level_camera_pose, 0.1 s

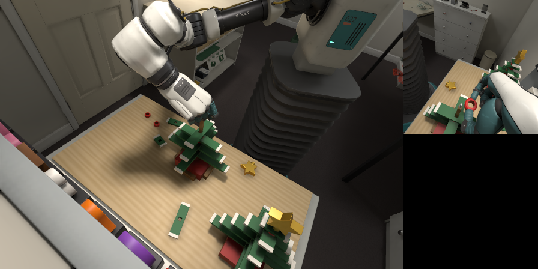R 35 367 376, 21 93 30, 83 -1 -56, 10, tips 17 29 107, 18 63 108, 7 45 63, -10 43 56, -22 42 51. Base. Camera 637, 8 77 64, 99 -11 0
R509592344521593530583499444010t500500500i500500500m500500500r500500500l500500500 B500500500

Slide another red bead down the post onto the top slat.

R510592346521593530583499444000t500507497i501490496l501500500
